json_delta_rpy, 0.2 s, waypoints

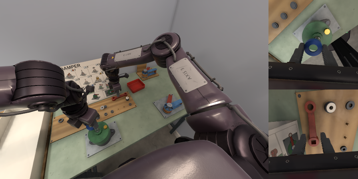R 588 -115 56, -1 0 -100, -100 -1 1, 35. L 359 67 173, 0 0 -100, -70 -72 0, 43. Base. Camera 129 -36 571, 62 -30 -73, -44 -90 0

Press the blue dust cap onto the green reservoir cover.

{"right": {"position": {"x": 1.8, "y": 0.7, "z": -8.9}, "rotation": {"roll": -0.2, "pitch": -0.3, "yaw": 0.1}}, "left": {"position": {"x": -8.0, "y": -10.2, "z": -14.6}, "rotation": {"roll": -0.4, "pitch": 0.1, "yaw": 0.0}, "grip": 0.30}, "base": {"forward": 0.1, "left": -0.1, "turn_left": 0.0}}
